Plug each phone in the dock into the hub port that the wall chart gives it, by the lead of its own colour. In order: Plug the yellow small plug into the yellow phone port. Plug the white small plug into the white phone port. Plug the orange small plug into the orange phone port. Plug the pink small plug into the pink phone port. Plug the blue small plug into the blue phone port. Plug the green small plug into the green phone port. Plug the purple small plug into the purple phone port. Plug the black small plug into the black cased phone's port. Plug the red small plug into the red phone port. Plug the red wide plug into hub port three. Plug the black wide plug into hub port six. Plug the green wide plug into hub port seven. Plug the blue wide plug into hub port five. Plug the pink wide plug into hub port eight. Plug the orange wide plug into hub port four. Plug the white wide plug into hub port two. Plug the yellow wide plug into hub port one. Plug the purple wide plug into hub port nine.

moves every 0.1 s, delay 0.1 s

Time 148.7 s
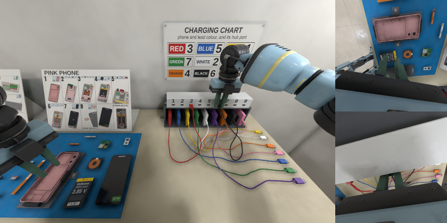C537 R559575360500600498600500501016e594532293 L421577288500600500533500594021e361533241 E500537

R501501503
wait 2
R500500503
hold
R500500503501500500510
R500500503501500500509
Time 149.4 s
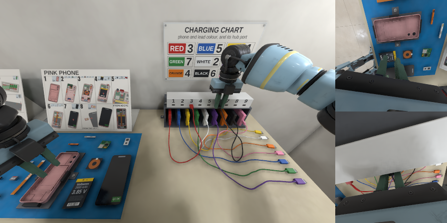C537 R559575359500600499600500501016e595532292 L421577288500600500533500594021e361533241 E500537

hold
R500500500
R500498498
R501487492
R503477484500502500500e513487492
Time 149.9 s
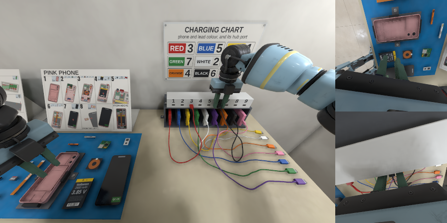C537 R559575359500600500600500501025e595532292 L421577288500600500533500594021e361533241 E500537

R510480478500509500500e522488487
R518488475500515500500e529493483 Le500497499
R522496476500518500500
R522500478500519500500
R521504480499519500500
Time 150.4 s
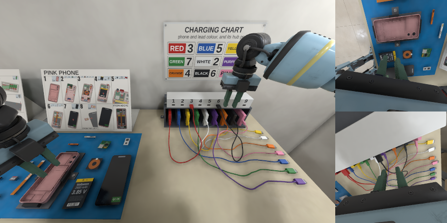C537 R566567348500600501598500481025e608528285 L421577288500600500533500594021e361532240 E500537

R522503480499519500500
R522503479500519499500
R522504479500519499500
R522506479500519500500
R522507479500519500500
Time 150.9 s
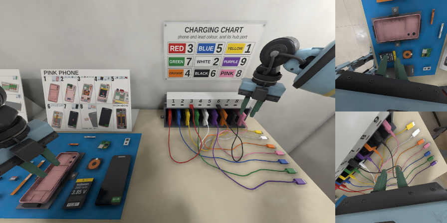C537 R578569337500600500585500447025e622530275 L421577288500600500533500594021e361533240 E500537

R521509479500518500500
R521510479499518500500e519504477
R522512478499519500500
R522513477500519500500
R522516477500519500500
